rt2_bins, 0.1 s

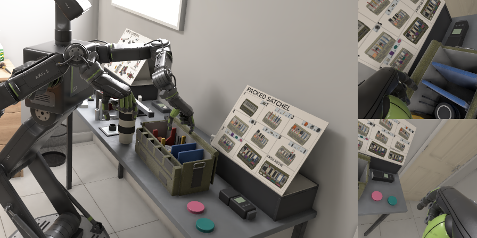R 421 -352 368, 17 3 -98, 97 17 17, 45, tips 15 6 124, 15 87 125, 6 44 74, -10 40 66, -21 39 60. L 539 16 200, -4 1 -100, -98 -20 4, 45, tips 15 -6 124, 15 -88 125, 6 -43 74, -10 -40 66, -22 -39 59. Base. Camera 803 -1346 814, -18 91 -38, 96 25 12

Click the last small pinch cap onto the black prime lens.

0 128 128 128 128 128 128 135 128 128 128 128 128 128 128 128 128 128 128 128 128 128 128 128 128 122 128 128 128 135 128 128 128 128 128 128 128 128 128 128 128 128 128 128 128 128 128 128
